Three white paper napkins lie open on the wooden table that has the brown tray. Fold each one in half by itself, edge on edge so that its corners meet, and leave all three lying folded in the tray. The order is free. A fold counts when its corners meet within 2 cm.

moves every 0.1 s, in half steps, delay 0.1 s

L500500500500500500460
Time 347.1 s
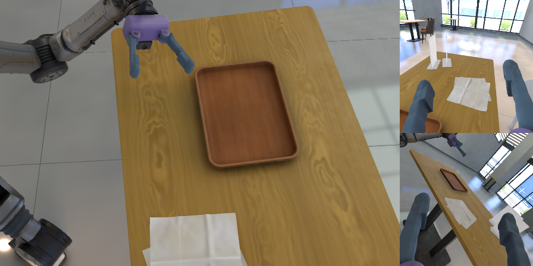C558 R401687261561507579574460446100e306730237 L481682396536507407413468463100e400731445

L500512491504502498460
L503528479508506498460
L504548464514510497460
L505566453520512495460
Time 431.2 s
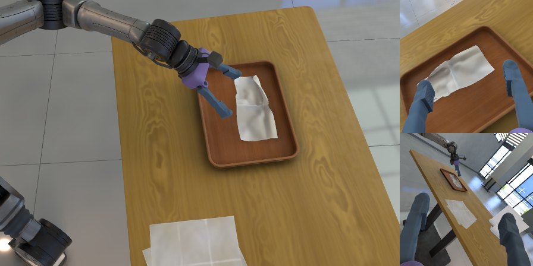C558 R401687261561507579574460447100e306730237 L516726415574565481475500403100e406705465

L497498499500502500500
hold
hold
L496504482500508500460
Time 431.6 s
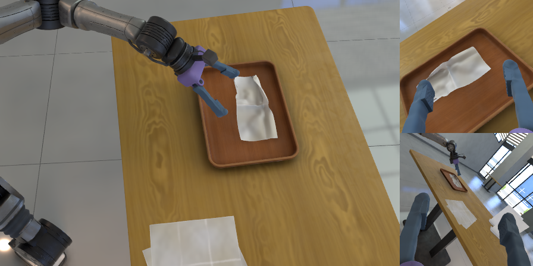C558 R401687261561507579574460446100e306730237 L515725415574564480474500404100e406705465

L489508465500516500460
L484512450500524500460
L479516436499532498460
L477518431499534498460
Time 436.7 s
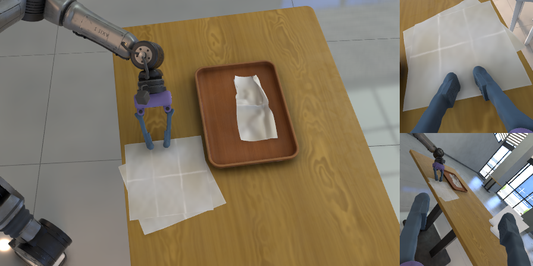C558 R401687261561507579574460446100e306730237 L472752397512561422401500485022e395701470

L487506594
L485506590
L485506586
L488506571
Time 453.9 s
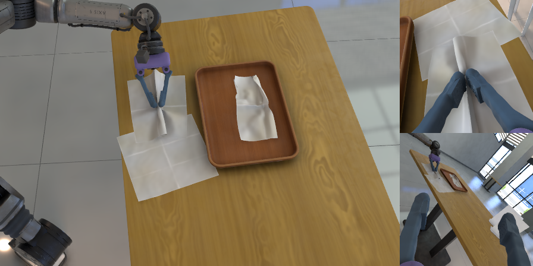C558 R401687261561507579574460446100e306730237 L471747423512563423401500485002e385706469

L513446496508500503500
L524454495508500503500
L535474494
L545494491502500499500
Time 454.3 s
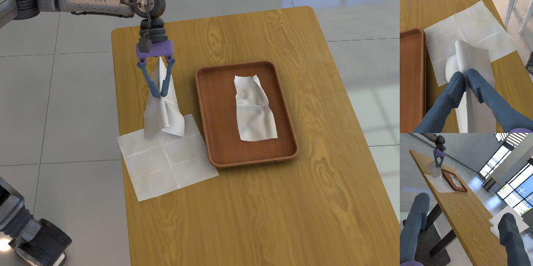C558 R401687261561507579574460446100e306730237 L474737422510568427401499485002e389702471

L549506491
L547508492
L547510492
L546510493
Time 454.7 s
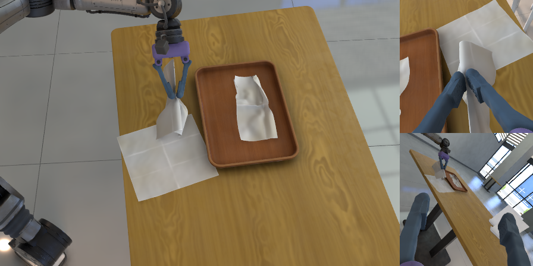C558 R401687261561507579574460446100e306730237 L486737420510568427401500486002e402698469

L546508493
L546508493
L547508495500498500500
L545508496
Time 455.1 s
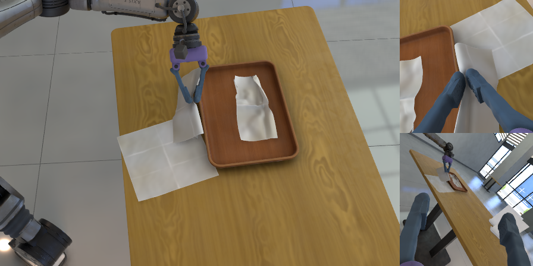C558 R401687261561507579574460446100e306730237 L495739419510568427401500486002e409696467

L545510496
L545510496500498500500
L546510497500496500500
L544512498502496499500
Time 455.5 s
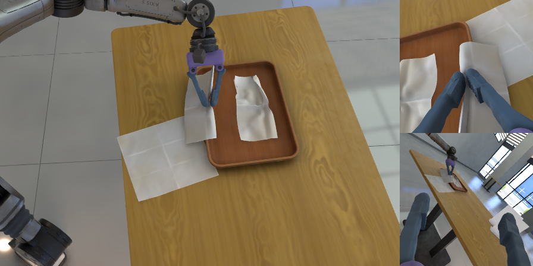C558 R401687261561507579574460446100e306730237 L506741417511568427401499484002e422691462

L541514497501496497500
L539514498499494498500
L537516497
L535516498500496500500
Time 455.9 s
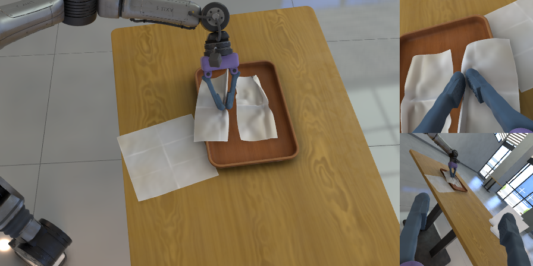C558 R401687261561507579574460446100e306730237 L515744417514568428402499481002e429695455

L530518498
L526518498500498500500
L522518500499498498500
L521516501499496498500
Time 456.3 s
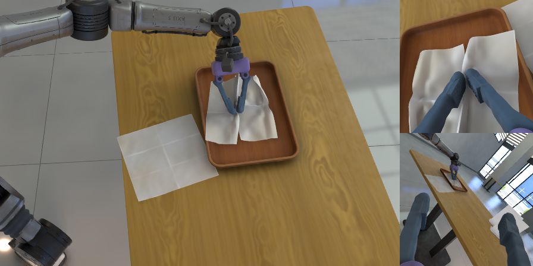C558 R401687261561507579574460446100e306730237 L521747417514567428402499480002e434698449

L513510500
L504504500500500500500
L500500500
hold
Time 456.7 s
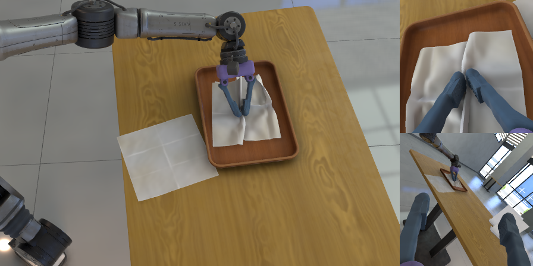C558 R401687261561507579574460446100e306730237 L524750417516567427402500479002e437699445

hold
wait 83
L501500502500500500516
L503500501
hold
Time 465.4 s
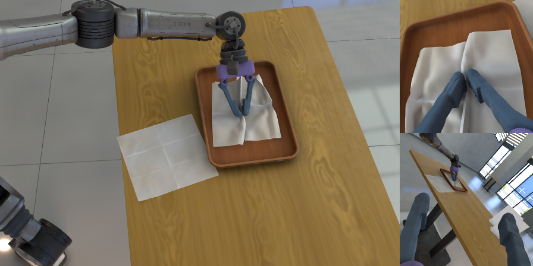C558 R401687261561507579574460446100e306730237 L524750417516567427402500478002e437699445

L503500501
L503498501
L504494500
L503476501
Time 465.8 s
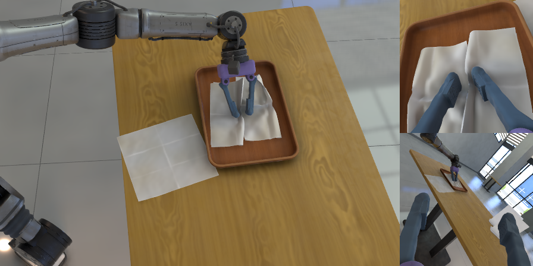C558 R401687261561507579574460446100e306730237 L524749417516567427402500479018e438699444

L500458500
L497446499
L492446497500500500522
L480458492497498499500e470470546
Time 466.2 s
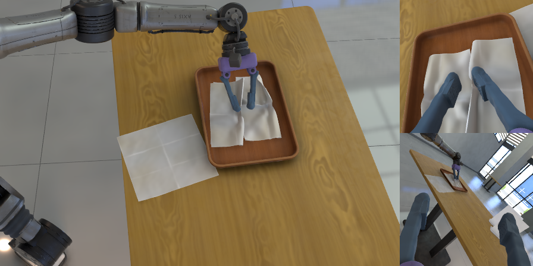C558 R401687261561507579574460446100e306730237 L525741417516567427402500478018e437695447

L465474484497496499500
L458486479497496499500
L459496476497496499500e460480540
L459504476e462504528
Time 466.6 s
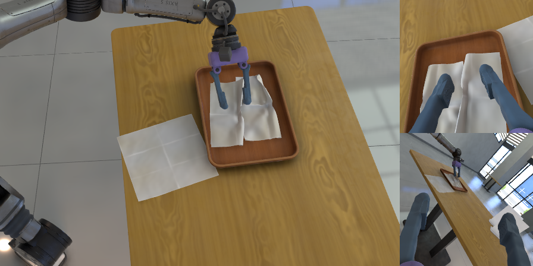C558 R401687261561507579574460447100e306730237 L518735414518566427403500476040e429687459

L459508480496498502500e457522521
L454508480496496500500e453542517
L438510470497494499500e435558517
L423512462497492499500e423552521
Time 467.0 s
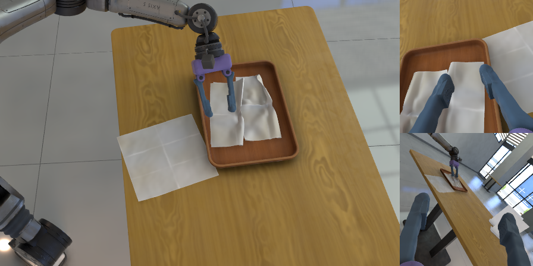C558 R401687261561507579574460447100e306730237 L507736408521564426404500473040e415695465

L417510459495492498500
L415508455495492498500
L418510456495494498500
L424510460496494500500
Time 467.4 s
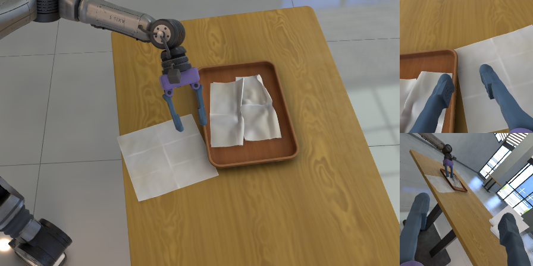C558 R401687261561507579574460447100e306730237 L488738398527562426406501466040e397703469

L440508470496496500500
L458506479497498499500
L479504488
hold
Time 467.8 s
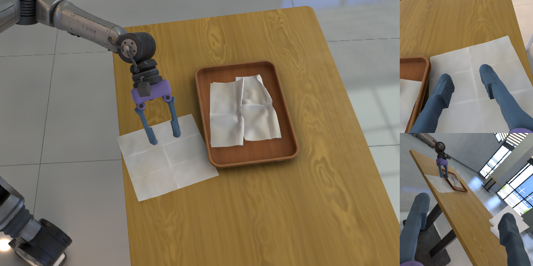C558 R401687261561507579574460447100e306730237 L477740392530560426407501463040e388705469

hold
L500500500
L501502497
L504520489
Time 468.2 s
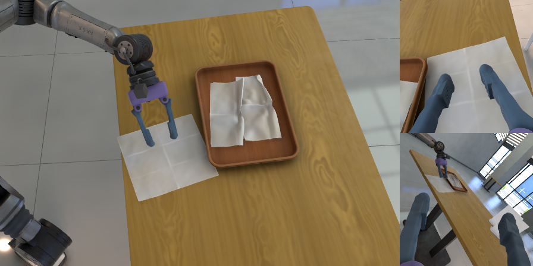C558 R401687261561507579574460446100e306730237 L476740392529560426407500463040e389705469

L509536482
L509538482
L506534486500502500500
L503530492
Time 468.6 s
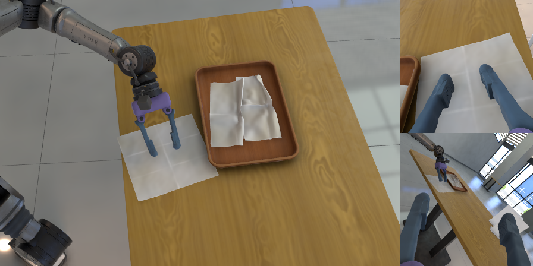C558 R401687261561507579574460446100e306730237 L478747389529560426407500464040e391707468

L501524497
L498514501
hold
hold
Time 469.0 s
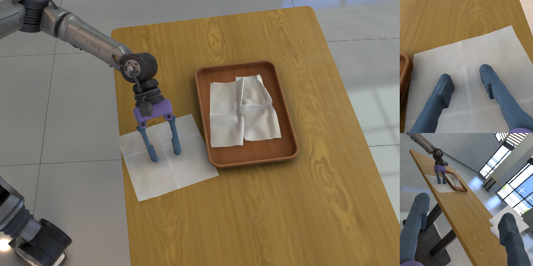C558 R401687261561507579574460446100e306730236 L478751388529560425407500464040e392708467

hold
L498502505500504500500
L492504515500512500500
L489506528500518500500
L486508538500522500500
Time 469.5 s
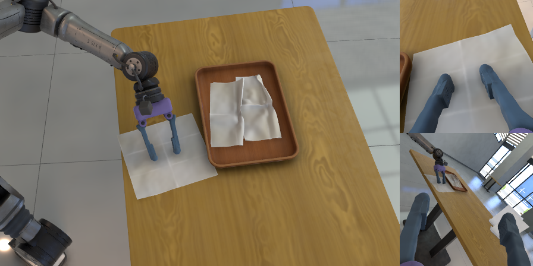C558 R401687261561507579574460446100e306730237 L477751390524560424405500470040e392709467

L484508548501520502500
L485508559501514502500
L487508560501510502500
L491508554503508501500
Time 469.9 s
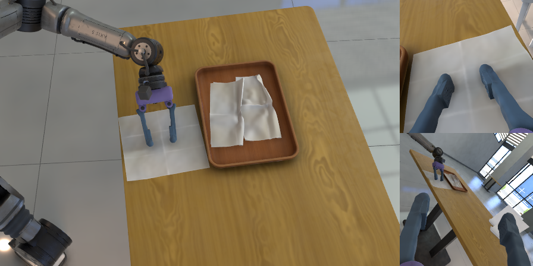C558 R401687261561507579574460446100e306730237 L474751401514559421402500482040e389708467

L495508538
L496508520
hold
hold
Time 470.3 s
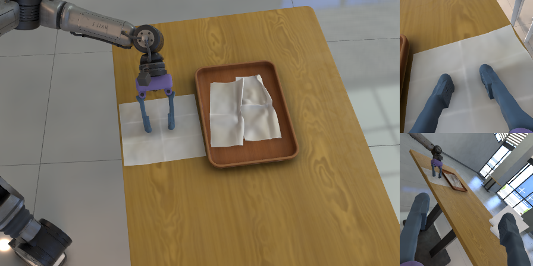C558 R401687261561507579574460446100e306730237 L473751407512560421401500485040e389708468

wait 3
L498508501501500502490
L498508501501500502490
L498508501501500502490
L498508501503500501490
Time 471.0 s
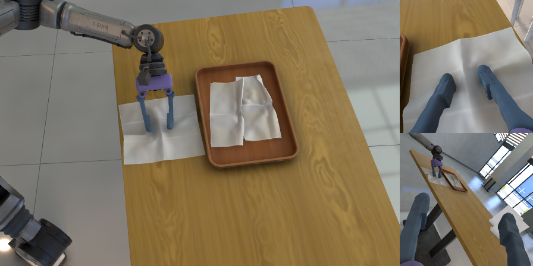C558 R401687261561507579574460446100e306730237 L473751408512560421401500485030e389708468

L498508501503500501490
L500508500501500502490
L500508500500500500490
L500508500500500500490
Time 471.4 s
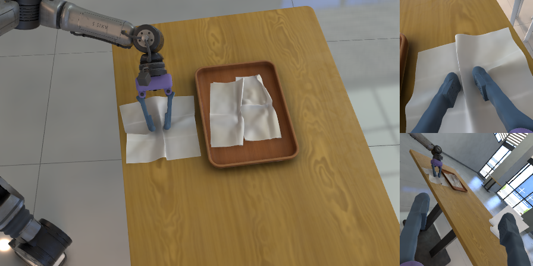C558 R401687261561507579574460446100e306730237 L473752408512560421401500485019e389708468

L500506500501500502493
L500506500501500502495
L500506500
L498508501
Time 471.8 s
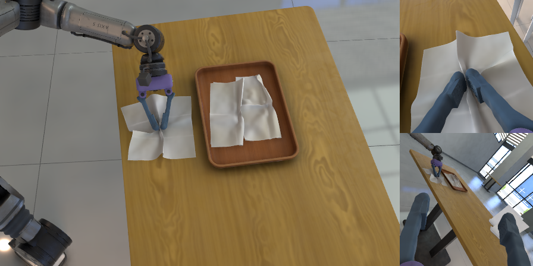C558 R401687261561507579574460446100e306730237 L473752408512560421401500485002e389708468

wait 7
L500510500
hold
L498508501
hold
hold
hold
hold
hold
hold
L500510500
hold
hold
L498508501
hold
hold
hold
hold
L500510500
hold
hold
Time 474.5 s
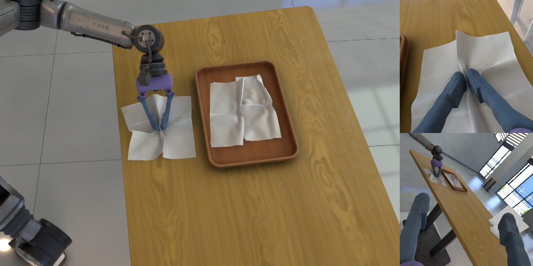C558 R401687261561507579574460446100e306730237 L473752408512560421401500485002e389708468

L498508501
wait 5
L500510500
hold
L498508501
hold
hold
hold
hold
L500488500504500500500
L500466500507500501500
L504448498510500502500
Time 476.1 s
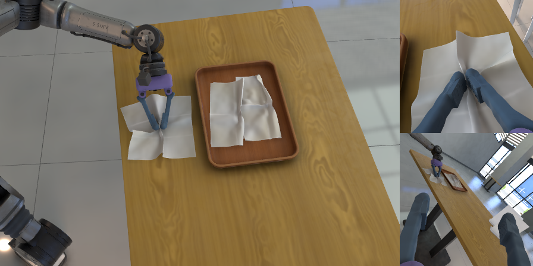C558 R401687261561507579574460446100e306730236 L473750408512562422401500485002e389706469

L504444498510500502500
L511446499510500502500
L520452499510500502500
L532470502
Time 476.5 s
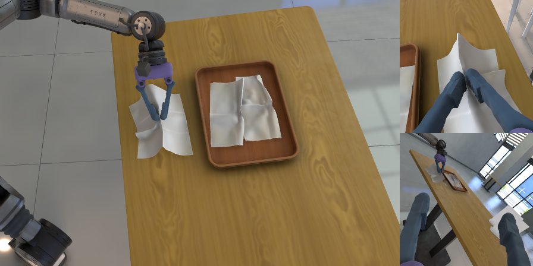C558 R401687261561507579574460446100e306730236 L474739408511567426401500485002e391701471

L545492505
L549506505
L549510504
L548510503
